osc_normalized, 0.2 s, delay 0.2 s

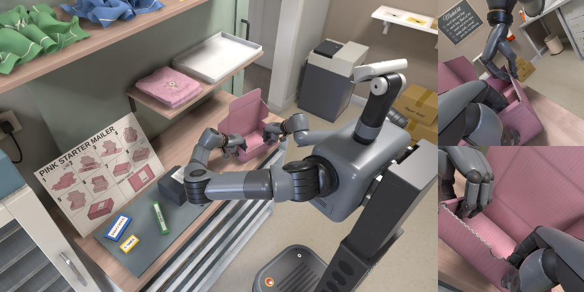R 466 -87 911, 8 1 -100, 99 8 8, 0, tips 17 38 123, 24 52 124, 6 52 125, -13 50 121. L 506 58 901, -1 -23 -97, 1 97 -23, 4, tips 16 -37 122, 25 -58 123, 6 -58 123, -14 -59 120. Base. Camera -211 750 1933, 55 -44 -71, -62 -78 0

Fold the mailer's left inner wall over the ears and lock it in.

[0.000, 0.000, 0.000, 0.000, 0.000, 0.000, 1.00, 0.000, -0.015, 0.008, 0.000, 0.009, 0.005, 0.000, 0.006, 0.002, 0.000, 0.000, 0.000, 0.006, -0.003, -0.010, 0.035, 0.203, -0.013, 0.99, -0.003, 0.008, 0.004, 0.003, -0.006, 0.001, 0.000, -0.008, 0.002, 0.000, -0.007, 0.000, 0.000, 0.000, 0.000]
